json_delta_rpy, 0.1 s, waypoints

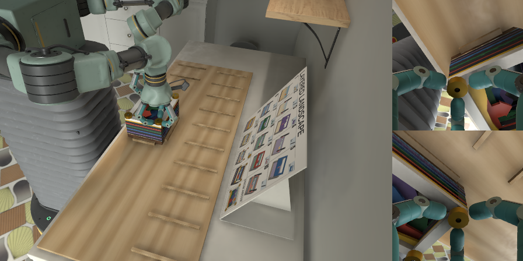R 481 -97 918, 0 -1 -100, 18 -98 1, 31, tips 0 -23 132, 20 12 132, -21 11 133. L 379 58 919, 0 0 -100, 100 4 0, 31, tips 0 23 133, 20 -12 132, -20 -12 133. Base. Camera 770 -735 1499, -19 73 -66, 96 28 3

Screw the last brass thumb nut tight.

{"right": {"position": {"x": 0.2, "y": 0.2, "z": -0.5}, "rotation": {"roll": -0.1, "pitch": 0.5, "yaw": 67.4}, "thumb": {"thumb_x": 0.0, "thumb_y": 0.2, "thumb_z": 0.0}, "index": {"index_x": -0.8, "index_y": -0.2, "index_z": -0.2}, "middle": {"middle_x": -0.1, "middle_y": 0.1, "middle_z": -0.1}}, "left": {"position": {"x": -0.1, "y": 0.0, "z": 0.3}, "rotation": {"roll": 0.1, "pitch": 0.1, "yaw": 67.3}, "grip": 0.21, "thumb": {"thumb_x": 0.0, "thumb_y": -0.2, "thumb_z": 0.0}, "index": {"index_x": 0.2, "index_y": -0.2, "index_z": 0.7}, "middle": {"middle_x": -0.2, "middle_y": -0.2, "middle_z": 0.1}}}
